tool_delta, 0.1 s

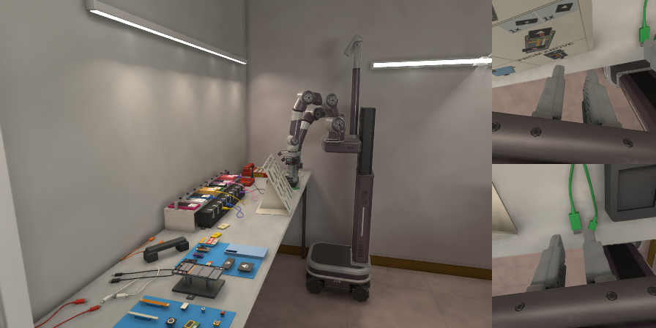R 330 536 2092, 1 100 0, 24 0 97, 25. L 289 477 1972, -1 100 0, 64 0 77, 25. Base. Camera 1408, 0 20 98, 100 1 0

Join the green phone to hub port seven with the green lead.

R514500513 L500500500 B500500500
